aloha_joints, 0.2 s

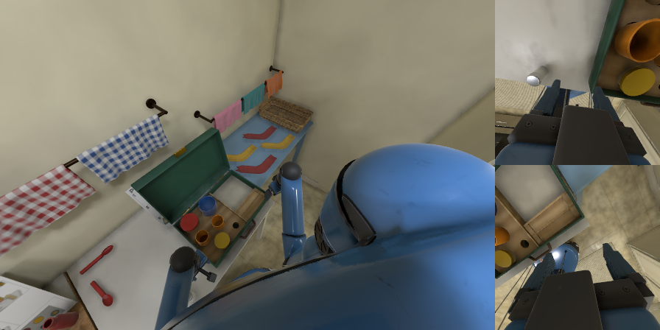R joints 28 -6 128 5 -113 -26, 398 -352 219, 17 0 -99, 0 -100 0, 94. L joints -33 -19 121 0 -101 56, 299 86 114, -1 -1 -100, 40 -92 1, 64. Torso joints 785. Base. Head -29 51. Camera 133 -38 925, 53 -31 -79, -49 -87 1
[-0.570, -0.334, 2.105, 0.005, -1.757, 0.978, 0.69, 0.491, -0.101, 2.239, 0.095, -1.965, -0.446, 1.00, 0.785, 0.000, 0.000, 0.000, -0.513, 0.888]

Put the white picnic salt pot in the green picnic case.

[-0.515, -0.436, 2.171, -0.010, -1.713, 0.920, 0.65, 0.490, -0.101, 2.239, 0.095, -1.964, -0.446, 1.00, 0.785, 0.000, 0.000, 0.000, -0.513, 0.888]
